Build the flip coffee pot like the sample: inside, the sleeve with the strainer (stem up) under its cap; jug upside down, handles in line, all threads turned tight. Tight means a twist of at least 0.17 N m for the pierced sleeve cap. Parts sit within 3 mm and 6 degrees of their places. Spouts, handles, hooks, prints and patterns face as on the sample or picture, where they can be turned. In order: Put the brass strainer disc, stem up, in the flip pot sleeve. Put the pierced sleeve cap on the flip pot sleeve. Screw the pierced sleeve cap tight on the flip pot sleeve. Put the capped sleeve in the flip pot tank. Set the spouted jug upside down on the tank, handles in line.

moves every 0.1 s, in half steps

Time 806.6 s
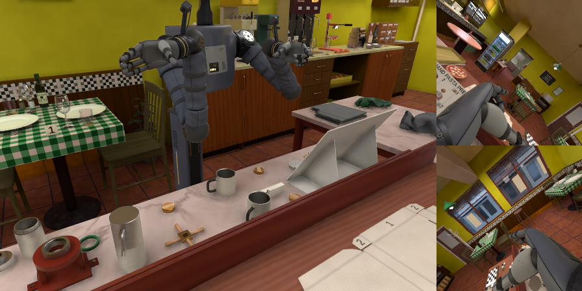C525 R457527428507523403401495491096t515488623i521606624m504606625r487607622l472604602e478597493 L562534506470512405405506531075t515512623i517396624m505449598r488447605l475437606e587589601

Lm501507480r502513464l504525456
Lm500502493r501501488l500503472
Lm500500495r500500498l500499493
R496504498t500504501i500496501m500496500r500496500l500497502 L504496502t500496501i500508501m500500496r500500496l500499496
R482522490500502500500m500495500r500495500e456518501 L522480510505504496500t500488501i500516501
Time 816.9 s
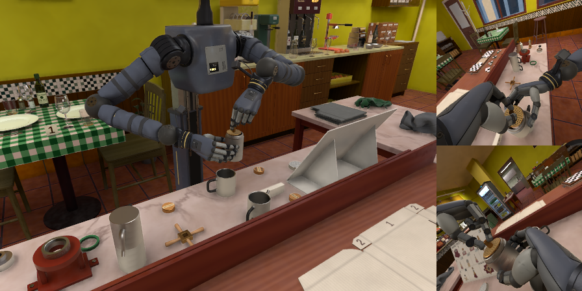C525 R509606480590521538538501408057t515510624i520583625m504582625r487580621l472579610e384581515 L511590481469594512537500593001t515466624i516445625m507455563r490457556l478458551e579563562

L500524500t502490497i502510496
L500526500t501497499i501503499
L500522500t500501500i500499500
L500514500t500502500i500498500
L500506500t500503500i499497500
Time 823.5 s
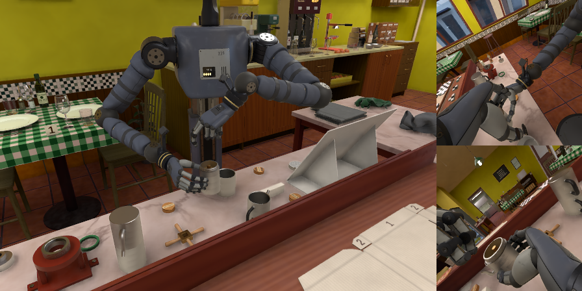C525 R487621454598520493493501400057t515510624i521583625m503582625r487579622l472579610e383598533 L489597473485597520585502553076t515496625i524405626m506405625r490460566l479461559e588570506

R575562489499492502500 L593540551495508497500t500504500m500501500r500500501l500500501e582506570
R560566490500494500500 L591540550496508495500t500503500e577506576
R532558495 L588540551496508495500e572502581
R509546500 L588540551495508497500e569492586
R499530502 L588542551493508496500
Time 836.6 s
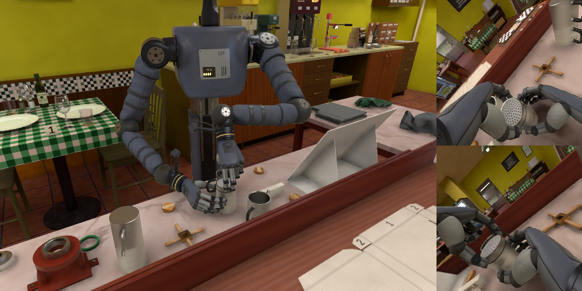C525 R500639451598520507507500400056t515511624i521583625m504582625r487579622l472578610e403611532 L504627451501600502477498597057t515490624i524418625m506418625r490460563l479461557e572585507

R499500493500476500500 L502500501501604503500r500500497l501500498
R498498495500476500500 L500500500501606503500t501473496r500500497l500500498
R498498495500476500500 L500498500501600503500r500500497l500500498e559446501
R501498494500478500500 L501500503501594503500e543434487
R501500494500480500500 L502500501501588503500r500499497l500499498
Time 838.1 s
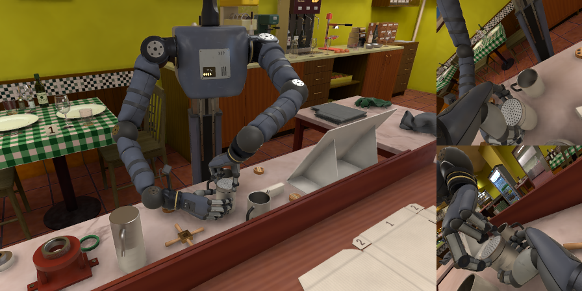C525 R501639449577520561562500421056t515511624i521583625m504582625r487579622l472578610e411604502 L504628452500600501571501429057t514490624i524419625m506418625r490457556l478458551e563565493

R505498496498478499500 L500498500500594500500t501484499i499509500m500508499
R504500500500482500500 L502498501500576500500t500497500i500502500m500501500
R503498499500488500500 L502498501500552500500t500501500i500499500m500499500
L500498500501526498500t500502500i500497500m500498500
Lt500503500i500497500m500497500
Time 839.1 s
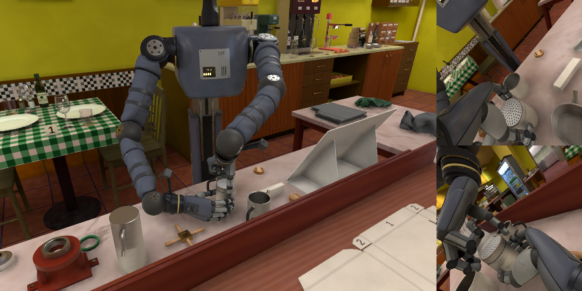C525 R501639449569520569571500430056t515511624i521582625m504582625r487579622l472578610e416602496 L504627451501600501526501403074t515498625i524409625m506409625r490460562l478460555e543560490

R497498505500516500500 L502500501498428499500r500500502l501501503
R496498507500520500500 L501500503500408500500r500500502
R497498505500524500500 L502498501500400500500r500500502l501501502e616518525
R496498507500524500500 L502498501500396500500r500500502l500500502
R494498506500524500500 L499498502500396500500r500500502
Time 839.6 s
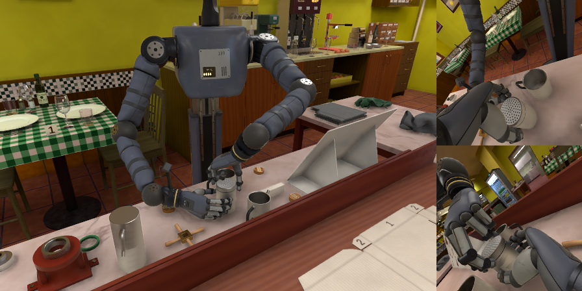C525 R501639449582521554555500417056t515511624i521582625m504582625r487579622l472578610e409605505 L504628451502600502590499457074t515498625i524409625m506409625r490460565l479462559e570564495

R496500507500524500500 L499498502497398501500e596506541
R498500508500522500500 L499498502497402501500
R497500505500520500500 L499498502499414502500
R498498504500518500500 L499500502499424502500
R498498504500516500500 L500500500500428500500
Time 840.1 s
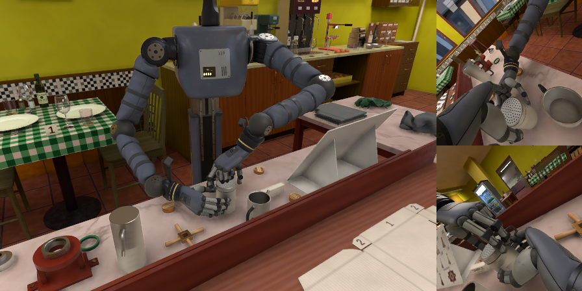C525 R500639450590521538538500408056t515511624i521582625m504582625r487579622l472578610e404607515 L504628452501600501593499536074t515498625i524409625m506409625r490460566l479461559e589563503

R497500505501516498500 L499500502501428498500
R499500506501516498500 L499500502501428498500e505520512
R499498506500516500500 L499500502500424500500
R499498506500518500500e488502525 L501500498498414499500
R499500506500522500500 L499498497498406499500
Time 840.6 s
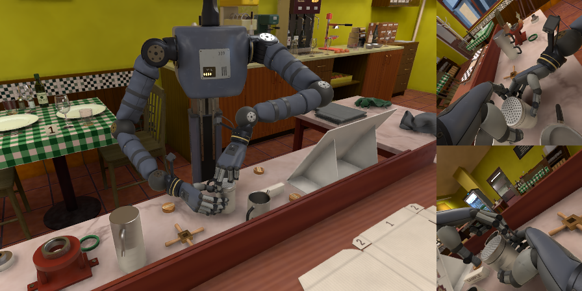C525 R500639451595521522523500403056t515511624i521582625m504582625r487579622l472578610e402608523 L504628452501600502545498589074t515498625i524409625m506409625r490460566l479461559e589569506

R499500506500522500500 L497498496498400499500
R501500507500524500500 L498500499499396497500e427546487
R501500507500524500500 L500500500499396497500
R501498507500522500500 L500500500500402496500t500495500i500506500m500506500
R501498507500518500500 L499500502502420496500t500489500i500512500m500512500e421522486
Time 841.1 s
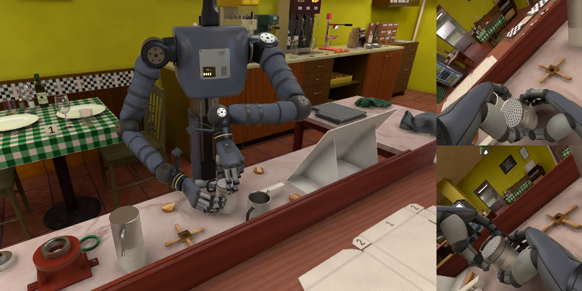C525 R500639452598521502502500400056t515511624i521582625m504582625r487579622l472578610e402610533 L504627451500600501457499590068t515495625i524412625m506412625r490460566l479461559e571581504

R500500504500512500500 L499500502501442498500t500489500i500512500m500512500
R500500500500506500500 L502500501499468497500t500499500i500512500m500512500
R502500501500500500500 L502502501501500498500t501494500i500502500m500502499
R501498498500492500500 L500502500501540498500t501482499i499505499m500505498r500500497l500499498
R501498494500484500500 L500500500502572501500t502471497i499508499m500508498l501500497e568476505
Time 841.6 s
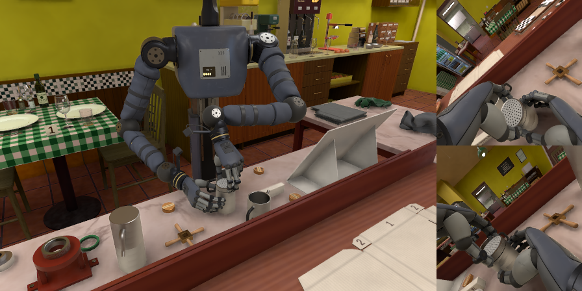C525 R500639452598521502502500400056t514511624i521582625m504582625r487579622l472578610e403611535 L504627451501600501457499591058t515492625i524418625m506419625r490460564l478461558e566582503

R501498494500478500500 L502500501502592501500t502472496i499511499m500510498r500500497l501499497
R501500494500474500500 L502500501501604503500t501472495i499514498m500513497r500500497l501499498e588460514
R501500494501474498500 L500500500501608503500t501473496r500500497l501499498
R499498493500476500500 L500500500501604503500r500500497l500500498e568448510
R498498495500478500500t503528495m501492499r500496499 L501500503501598503500r500500497l500500498
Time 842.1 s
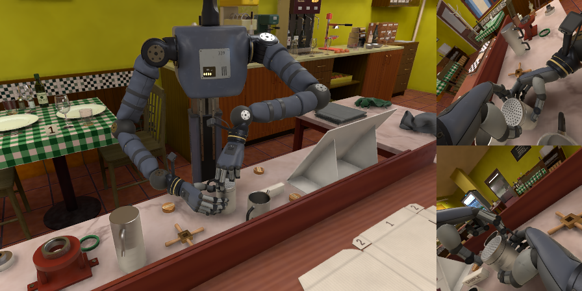C525 R500639451595521524524500403056t514511624i521582625m504582625r487579622l472578610e402608524 L504628452501600502548498588057t515491625i524418625m506418625r490460560l479460554e587571506

R500498496500480500500 L502500501501590503500e532434488
R501500494500482500500 L503500499501582503500r500499498l500499498
R499498493498484499500 L501500498501574503500
R500498496498484499500 L501500498501570503500
R500498496500484500500 L503500499502570501500r500499499l500499499
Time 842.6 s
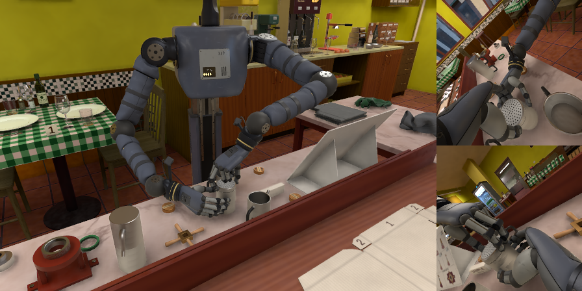C525 R500639450590520539540500408056t515511624i521582625m504582625r487578621l472578610e403607516 L504627452501600501594499535057t516490625i524418625m506418625r490459558l478459552e590560502

R500498496500484500500 L503500499502574501500
R500498496500482500500 L500500500501578503500e456538489
R501498494500480500500 L500502500501588503500t500473496r499499499
R501500494500478500500 L502502501502598501500
R503500495500476500500 L500502500500604500500
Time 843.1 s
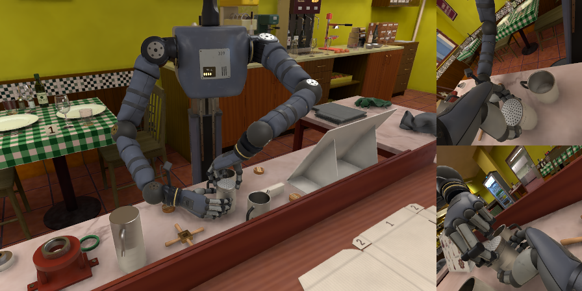C525 R501639450583520552554500416056t515511624i521582625m504582626r487579621l472578610e408605507 L504628452500600501594500465057t515490625i524418625m506418625r490458556l478458551e576566497

R503498495500476500500 L500502500500608500500
R502498496500476500500 L500500500500604500500
R502498496500476500500 L500500500500598500500
R504498497500480500500 L500500500500578500500
R503498499500486500500 L502500501498556499500
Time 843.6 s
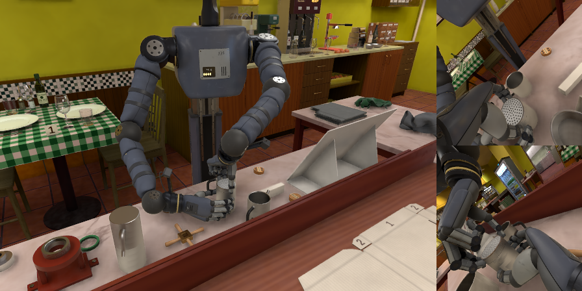C525 R501639449570520569570500429056t516511624i521582625m504582625r487578621l472578610e415602497 L504628452499600502528502404057t520491625i523418625m506420625r490458556l478458551e547562490

L502500501498532499500t495473496r500499499
hold
Rt500525495i500483498m500492498 Lt492473495m501511498
hold
Rt500521497i500485499m500493499
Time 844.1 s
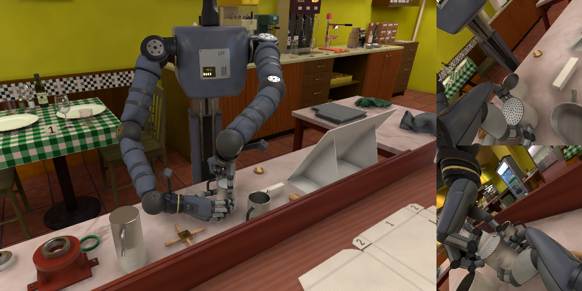C525 R501639448569520570571500430053t516513624i521582625m504581625r487577621l472578610e416602496 L504628452500600502520502402057t519490625i523418625m506419625r490457556l478458551e543561490

Rt500509499i500494500m500497500r500499500 Lt491474496m501512498
R500500500500498500500t501500500i500501500m500501500r500501500l500501500
Rt501498500i500502500m500502500r500502500l500502500
R501500503500500500500t501496500i500504500m500504500r500504500l500504500
Rt500495500i500504500m500505500r500505500l500505500 Lt500474496m500515497
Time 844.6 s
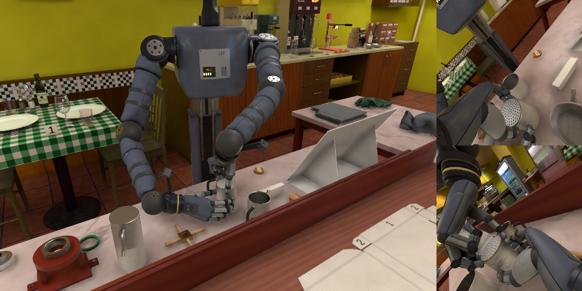C525 R501639448569520569571500429059t516510624i521586625m504584625r487580621l472581610e416602496 L504628452500600501519501402057t509490624i524419625m507418626r490457556l478458551e543561490

Rt500495500i500504500m501504500r500506500l500507500 L498500499500498500500t503474496e501490498
R491482491t500489500i500510500m500511500r500514500l500513498e487488491 L498498499500472500500t505474496e533498498
R479456477t500486500i500513500m500514500r500515500l500515495 L500496500500438500500
R467434464498500504500t499489500i500509500m500510500r500512500 L502496501500416500500t506474496
R461422458495500504500r500507500l500505498 L502496501500408500500e612516521
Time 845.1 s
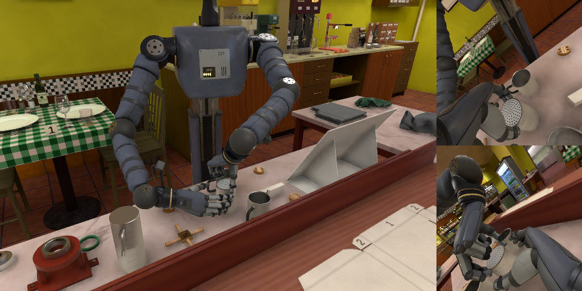C525 R497631444569521569571500430089t515495625i521600626m504599625r487597621l472598605e411598494 L504628451501600501554501416057t511490624i525419625m507418626r490457556l478458551e555563491

R463422452489500512500l500501500 L502494501500408500500
R472430448479502521500l500501500 L501492503500412500500
R503456445475502525500 L498478504500438500500
R537488445474502527500 L495458504499468502500
R565508461474502527500 L483438511499480502500t504473496m499513497e531470501
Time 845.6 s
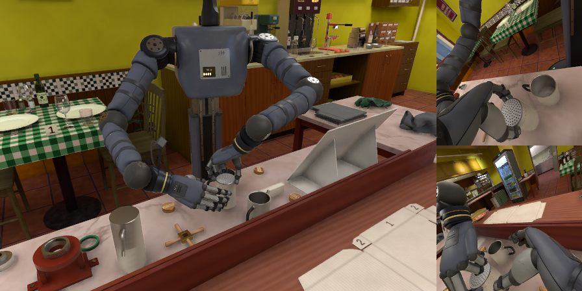C525 R496618428562548561570501429090t515494625i521600626m504599625r487600621l472599605e408588484 L503621452500600501594500466057t513491624i525419625m507418626r490457556l478458551e576564497

R581512481474504527500 L469426519499474502500e530460499
R588510505474504527500 L456420530499468502500
R587506520472502526500e521482478 L449422534500468500500
R573504524477502521500e518482480 L448424536500468500500
R557504520481502517500e518484485 L448424533501466503500
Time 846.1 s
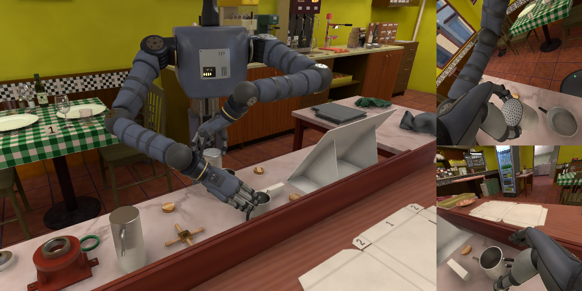C525 R517622430550573547568500427090t515494625i521600626m504599625r487600621l472599605e415583477 L491601460500600500600500494057t515491624i524419625m506419626r490457556l478458551e582553496

R538504514489502512500e513490489 L450426532501466503500
R522502510494502506500 L453428531500468500500
R509500505 L458438527500472500500
L465450522501478503500
L478468515502486501500
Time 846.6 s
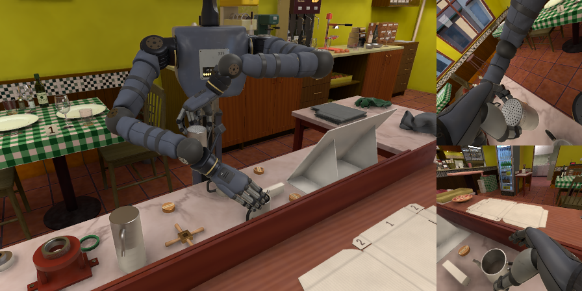C525 R521622432547577543568500426090t515494625i521600626m504599625r487600621l472599605e418582476 L480585467498600500598502519057t515491624i524419625m506419626r490457556l478458551e581540494

L489480508500492500500
L496490503500496500500
hold
L499498502
hold
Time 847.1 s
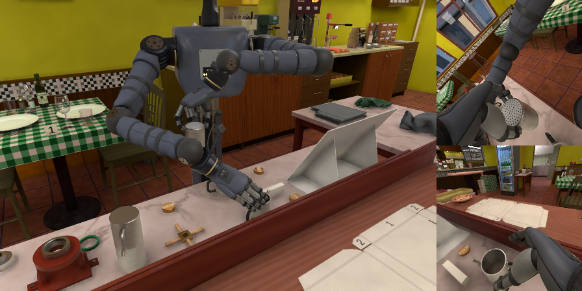C525 R521622432547577543568500426090t515494625i521600626m504599625r487600621l472599605e418582476 L479583468499600500598501522057t515491624i524419625m506419626r490457556l478458551e580538493

hold
R512520511
R524540522499498502500
R534552530
R532550529t500504500i500497500m500495500r500495500l500496502
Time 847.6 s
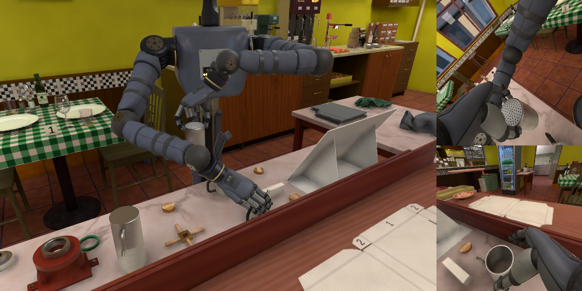C525 R527631436546578543568500427090t515494625i521599626m504599625r487600621l472599605e421585477 L479583468499600500598501522057t515491624i524419625m506419626r490457556l478458551e580538493

R525542525t500511500i500489500m500488500r500488500l500489504
R516526516t500511500i500489500m500488500r500488500l500489504
R508514507t500510499i500490499m500488500r500488500l500490502
Rt500502500i500490500m500488500r500488500l500487500
Rt500504500i501500500m500499500r500497500l500498500
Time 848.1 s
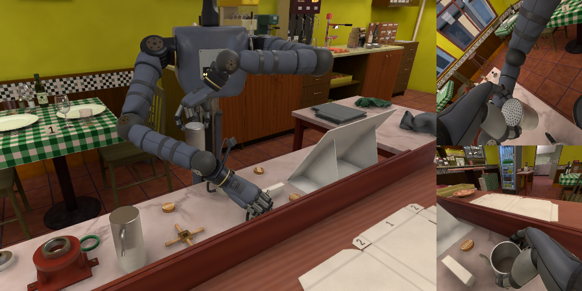C525 R530636439546578543568500427067t515502624i521585625m504584626r487580622l472579610e424589479 L479583468499600500598501522057t515491624i524419625m506419626r490457556l478458551e580538493

Rt500516500i500497500m500500499
R499500502t501528498i500493500m500498499
Rt500528498i499488500m500493500
Rt501527497i499484499m500489499r500499500
Rm500488499r501496500l500498500
R500496500 L504500502
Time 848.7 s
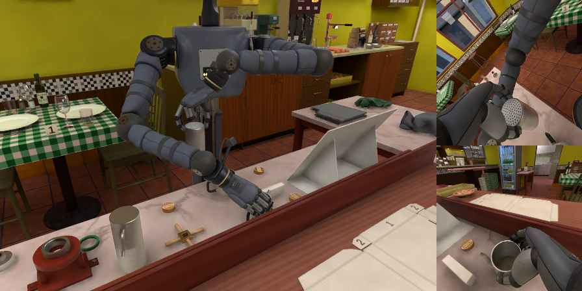C525 R530636439546578543568500427065t516507624i521588625m504588625r487582622l472583610e424589479 L479583468499600500598501522057t515491624i524419625m506419626r490457556l478458551e580538493

R500474500 L524512511500498500500
R500446500 L548524520498496499500
R503434499 L571534528498492499500
R502440501e488474484 L583540532498492499500e577514547
R502456501e491480488 L585548533499492497500e576516553
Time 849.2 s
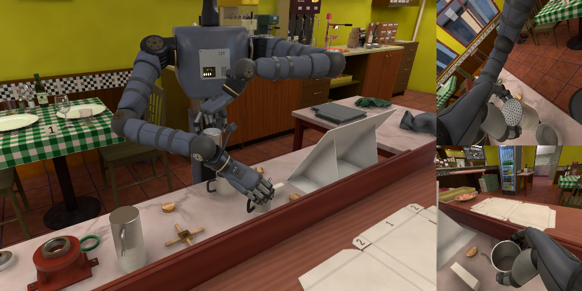C525 R530623439546578543568500427065t516507625i521587625m504587625r487582622l472582610e421584476 L495592474499600498596501527057t515491624i524419625m506419626r490457556l478458551e593542501

R500476500e494488494 L577550531501492498500e565520552
R497490501 L547554522501494498500
L520554509
L504540502
R500500500 L500522500
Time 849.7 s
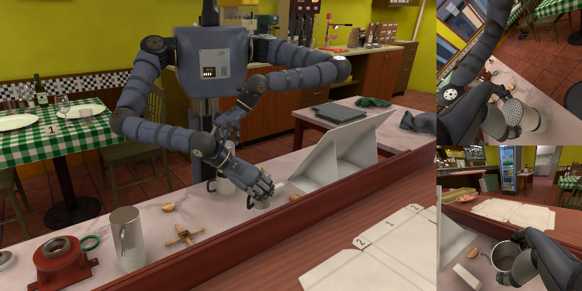C525 R529621439546578543568500427065t516507625i521587625m504587625r487582622l472582610e420583475 L504604477500600499595500530057t515491624i524419625m506419626r490457556l478458551e602548509

Rt500527497r500497500
L500500500
hold
hold
hold
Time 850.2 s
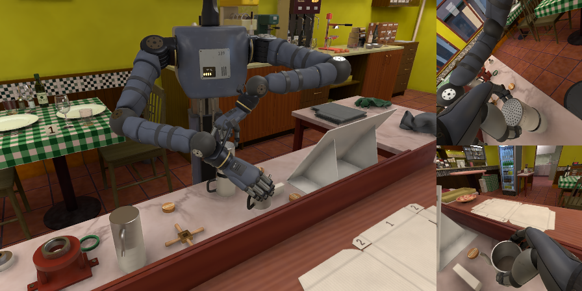C525 R530621439546578543568500427065t515507625i521587625m504587625r487582622l472582610e421583475 L504605477500600499595500530057t515491624i524419625m506419626r490457556l478458551e602549509

hold
hold
L501506503497500501500t504460490i497520497m500519494
L501514503t505453487i497524496m500523493
L501518503497500501500t505451485i497526495m499525492
L500518500
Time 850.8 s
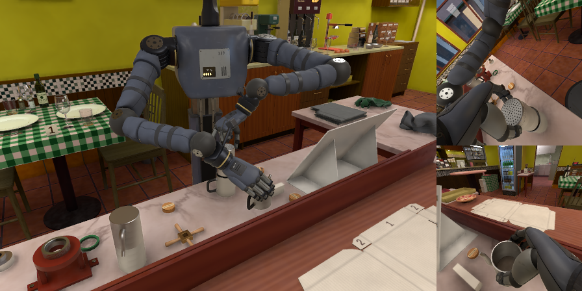C525 R530621439546578543568500427065t515507625i521587625m504587625r487582622l472582610e421583475 L504608477500600497595501530056t516490625i524419625m507419625r490457556l478458551e603550510

L500520500i497527494
L500526500
L499540502
L499554502
L502560501
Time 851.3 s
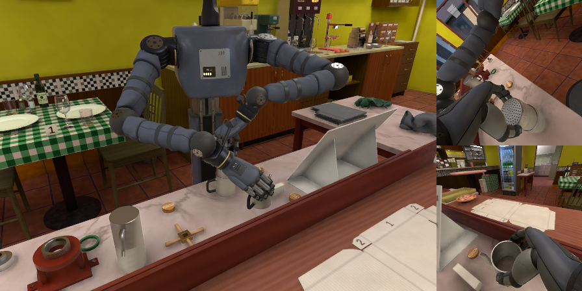C525 R530621439546578543568500427065t515507625i521587625m504587625r487582622l472582610e421583475 L504615477500600497595501530056t516490625i523419625m505419625r490457556l478458551e602555510

L502560501e494526503
Rt499527496i500484499r500497499 L501552503t502451484
L501540503
L504532502
L504526502
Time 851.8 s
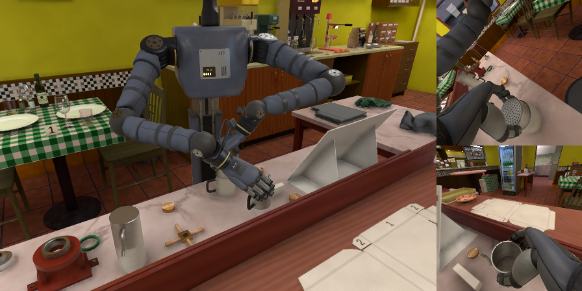C525 R530621439546578543568500427065t514507624i521587625m504587625r487582621l472582610e421583475 L504626477500600497595501530056t515490624i523419625m505419625r490457556l478458551e601560511

L504524502
L504522502
Rt502527497 L504518502
L504516502
hold
hold
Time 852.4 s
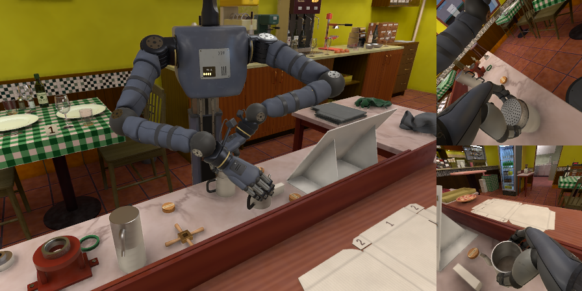C525 R530621440546578543568500427065t514506624i521587625m504587625r487582621l472582610e421583475 L504628477499600496595502530056t514490624i523419625m505419625r490457556l478458551e600562512

L502508501t501474496i499513498m501513497
L499502502500500500500t499500500i500501500m500501500
L499502502t500501500i500499500m500499500
Lt500502500i500497500m500497500
Lt500502500i500496500m500496500
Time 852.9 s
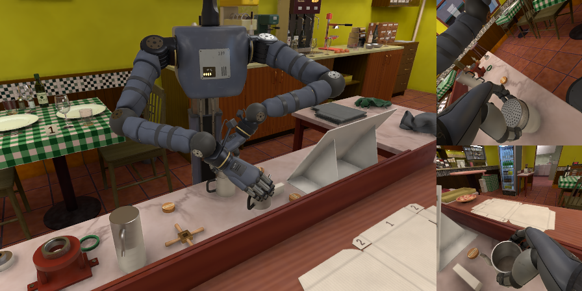C525 R530621439546578543568500427065t514506624i521587625m504587625r487582621l472582610e421583475 L504628477499600496595502530061t514494624i523417625m505417625r490457556l478458551e600562512

R497498501 L500498500t501507499i500492500m500492500r500501502l500501501
R490498501510504503500 L500476500498502499500t501512499i500485500m500485500r501503503l500500503
R483496502518510508500 L499454502495504497500t501512500i500486500m500486500r500502506l500501504
R476494503525512512500t503528497 L497458505487510491500t500507501i500493500m501492500r500501504l501503504
R469494506529514514500 L494474506478518486500t500501501l501502505
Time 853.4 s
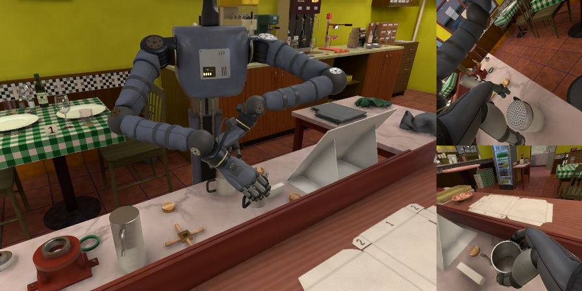C525 R526620440545574550564513424065t515506624i521587625m504587625r487582621l472582610e419581475 L504621477502600491596500527092t515508624i523400625m506401625r490460561l478460555e601558511

R466494504531516515500 L492484507475522484500r500500502
R466494504533514514500 L493484505473520483500r500500502
R468494505533514514500 L491486504473520483500r500500502l500500502
R468494505531514515500 L487488507473522483500r500500502
R467494507531514515500 L484492507473522483500r500500502e476488478
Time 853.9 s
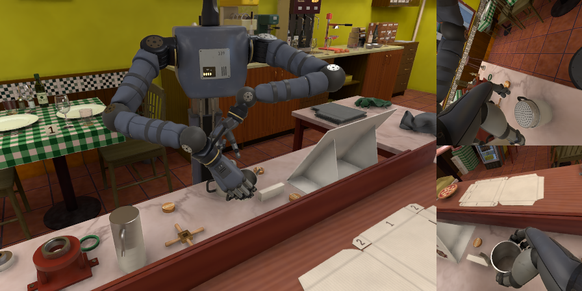C525 R517618442544563564549543424065t516507624i521587625m504587625r487581621l472582610e416578473 L502617478513593465599489508091t515506625i523401625m506400625r490460564l478461560e597555506

R467496507533514516500 L484494505475520484500r500500502e474488477
R467496507533516516500 L484494505475520484500
R468496505533516516500 L484494505473520483500
R467494507532514513500e491484495 L484494505473520483500
R467494507532514513500 L485494506473520483500
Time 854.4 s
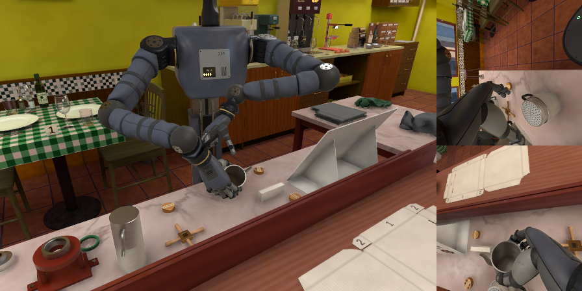C525 R508617444546548575531570436065t516507624i521587625m504587625r487581621l472582610e413575473 L498615478518579441596474494091t515506625i523401625m506400625r490460566l478461560e590553500

R467496507533514516500t500528497m501489498 L485494506475522484500
R467498509533514516500 L484494505475522484500
R467496509532514513500 L486494504473520483500
R466496508532514513500 L486496504473520483500
R466496508533514516500 L485496506475520484500
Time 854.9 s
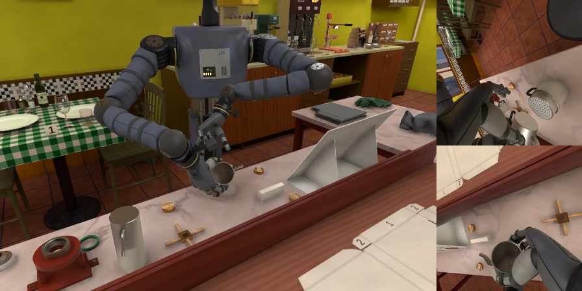C525 R500615446552531580513589457065t515506624i521587625m505587625r487581621l472582610e411573473 L494612478515559420589456485091t515506625i523401625m506400625r490460566l478461560e582552496

R466496508533514516500 L486496504475520484500
R466496508533514516500 L487494502473522483500
R467496509533514514500 L486494504473522483500e474504490
R467496509532514513500 L486496504473520483500e482528499
R466496511531514515500 L487496502475520484500e495544509
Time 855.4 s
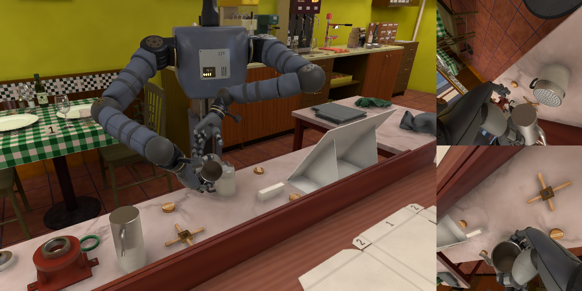C525 R491614449559514579496599485065t515507624i521587625m505587625r487581621l472582610e408573473 L489610479505535407577439481091t515506625i523401625m506400625r490460566l478461560e575553493

R466494511533514516500 L487496502475520484500e497540510
R469496510532514513500t502528497i499485499r501497500 L489496503475520484500e495534509
R473496508525512512500 L490496501478518486500e497530510
R478498506520508509500 L492498502483514489500e503530511
R486496504513506505500 L496498500489508494500e503524511
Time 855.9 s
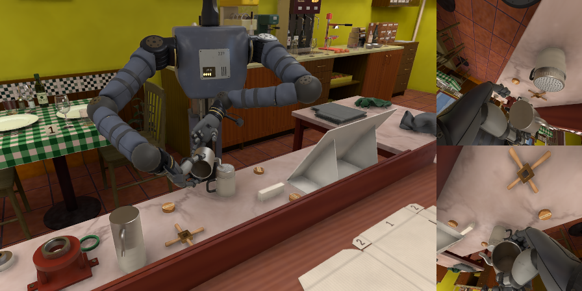C525 R483612451568502574484598512065t515507624i521587625m505587625r487581621l472582610e405573475 L486608479493515401564425483091t515506625i523401625m506400625r490460566l478461560e575563496

R494498503508502502500 L500498500495504497500e503518511
R499498502504500502500
L500500500498500499500
hold
hold
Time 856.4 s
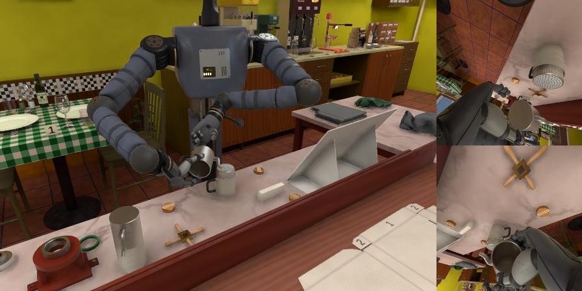C525 R483612451569500573483597516065t516507624i521587625m505587625r487581621l472582610e404573475 L486608479491513401563424485091t515506625i523401625m506400625r490460566l478461560e575565497

hold
L499506472500502504500
L497510443499504506500t500497500i500504500m500504500
R500500500 L497510439t500489500i500512500m500512500
L496506457i500512500m500512500
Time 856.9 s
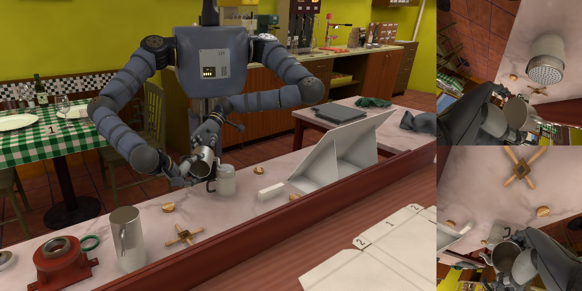C525 R483612451568500573483597516065t516507624i521587625m505587625r487581621l472582610e404573475 L485610470489512401565425484080t515501625i523406626m506406625r490460566l478461560e578563497

L496502477t500491499i500511500m500512500
Lt500495500i500512500m500512500
Lt501500500i501500500m500501500
Lt500489500i500503500m500502499r500500499l501500499
Rt500521498i499488500m500492499r500498500 Lt500477499i499507499m500506498r500500497l501500497
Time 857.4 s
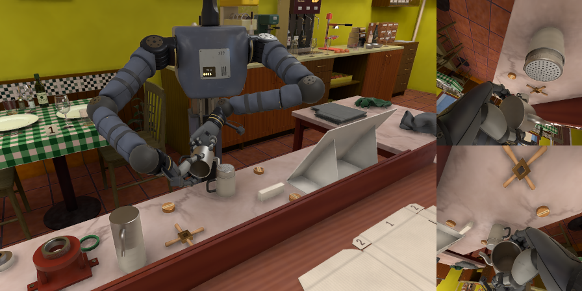C525 R482612451569500573483597516065t516506624i521587625m505587625r487581621l472582610e404573475 L485610467489512401565425484068t515497624i524414625m507415625r490460566l479461560e578562497

R498500499t500507500i500496500m500497500r500499500 Lt501471498i499512499m500511498
Rt500499500i500501500m500501500r500501500l500501500 L497500501t501473498i499513499m500512498r500500497l501500497
Rt500498500i500502500m500502500r500502500l500503500 Lt501472497i499516499m499514498r500500497l501500497
R500498500t500497500i500503500m500503500r500504500l500504500 Lr500500497
Rt500496500i500504500m500504500r500504500l501502500 Lr500500497l500500498
